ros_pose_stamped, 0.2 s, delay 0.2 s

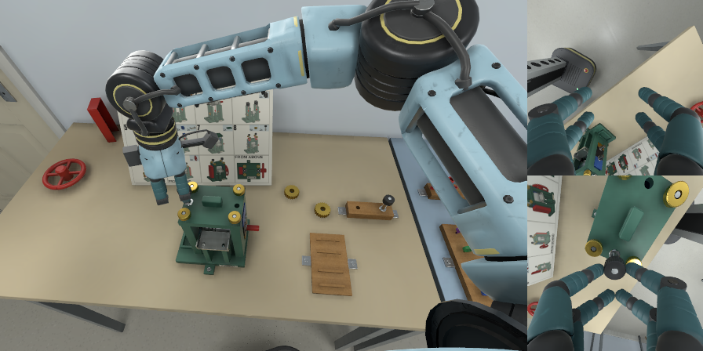R 449 67 1078, -2 9 -100, -100 -9 1, 24, tips 18 -20 130, 19 20 131, -19 8 126, -19 -8 126. L 335 399 1128, -1 -1 -100, 87 50 -1, 56, tips 19 36 131, 19 -36 131, -19 -36 131, -19 36 131. Base. Camera 126 -18 1487, 60 -17 -78, -28 -96 0
right_pose: {position: {x: 0.4489, y: 0.0673, z: 1.0776}, orientation: {x: -0.736, y: 0.676, z: 0.038, w: 0.027}}
right_gripper: {position: 0.0243}
right_thumb: {thumb_x: 0.0177, thumb_y: -0.0204, thumb_z: 0.1301}
right_index: {index_x: 0.0186, index_y: 0.0201, index_z: 0.1311}
right_middle: {middle_x: -0.0186, middle_y: 0.0079, middle_z: 0.1264}
right_ring: {ring_x: -0.0186, ring_y: -0.0082, ring_z: 0.1264}
left_pose: {position: {x: 0.3345, y: 0.3993, z: 1.1280}, orientation: {x: -0.502, y: -0.865, z: 0.004, w: 0.001}}
left_gripper: {position: 0.0560}
left_thumb: {thumb_x: 0.0188, thumb_y: 0.0360, thumb_z: 0.1307}
left_index: {index_x: 0.0186, index_y: -0.0362, index_z: 0.1308}
left_middle: {middle_x: -0.0186, middle_y: -0.0364, middle_z: 0.1312}
left_ring: {ring_x: -0.0186, ring_y: 0.0357, ring_z: 0.1309}
base: {forward: 0.0000, left: 0.0000, turn_left: 0.000}

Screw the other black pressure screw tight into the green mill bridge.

right_pose: {position: {x: 0.4488, y: 0.0672, z: 1.0775}, orientation: {x: -0.735, y: 0.677, z: 0.038, w: 0.027}}
right_gripper: {position: 0.0357}
right_thumb: {thumb_x: 0.0188, thumb_y: -0.0260, thumb_z: 0.1313}
right_index: {index_x: 0.0186, index_y: 0.0259, index_z: 0.1311}
right_middle: {middle_x: -0.0186, middle_y: 0.0245, middle_z: 0.1310}
right_ring: {ring_x: -0.0186, ring_y: -0.0254, ring_z: 0.1307}
left_gripper: {position: 0.0564}
left_thumb: {thumb_x: 0.0188, thumb_y: 0.0362, thumb_z: 0.1307}
left_index: {index_x: 0.0186, index_y: -0.0365, index_z: 0.1309}
left_middle: {middle_x: -0.0186, middle_y: -0.0365, middle_z: 0.1309}
left_ring: {ring_x: -0.0186, ring_y: 0.0366, ring_z: 0.1308}
